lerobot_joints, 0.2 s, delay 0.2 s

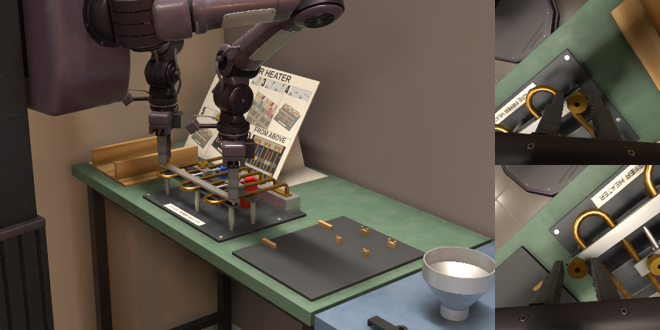R joints 100 39 -129 121 -57 -10 -150, 355 -166 103, 0 0 -100, 70 72 0, 33. L joints 82 34 -105 106 -73 -12 108, 405 116 104, 0 0 -100, 80 59 0, 33. Torso joints 794. Base. Camera -755 -1248 702, 69 65 -33, 68 -73 0
{"right_j1.pos": 99.6, "right_j2.pos": 39.4, "right_j3.pos": -129.2, "right_j4.pos": 120.6, "right_j5.pos": -57.3, "right_j6.pos": -9.5, "right_j7.pos": -150.0, "right_grip.pos": 30, "left_j1.pos": 81.9, "left_j2.pos": 34.3, "left_j3.pos": -105.0, "left_j4.pos": 106.3, "left_j5.pos": -73.1, "left_j6.pos": -11.8, "left_j7.pos": 107.7, "left_grip.pos": 30, "t1.pos": 793.7, "forward.pos": 0.0, "left.pos": 0.0, "turn_left.pos": 0.0}

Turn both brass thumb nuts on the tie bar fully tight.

{"right_j1.pos": 100.6, "right_j2.pos": 38.9, "right_j3.pos": -130.2, "right_j4.pos": 120.8, "right_j5.pos": -56.5, "right_j6.pos": -8.9, "right_j7.pos": -160.1, "right_grip.pos": 30, "left_j1.pos": 82.0, "left_j2.pos": 34.3, "left_j3.pos": -104.9, "left_j4.pos": 106.4, "left_j5.pos": -73.2, "left_j6.pos": -11.6, "left_j7.pos": 117.4, "left_grip.pos": 30, "t1.pos": 793.0, "forward.pos": 0.0, "left.pos": 0.1, "turn_left.pos": 0.0}
